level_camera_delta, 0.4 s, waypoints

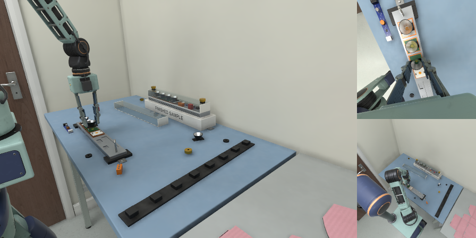R -371 290 827, 0 100 1, 79 0 61, 34. Base. Camera 355, -2 34 94, 100 4 0

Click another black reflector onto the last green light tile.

R500504501499499500491
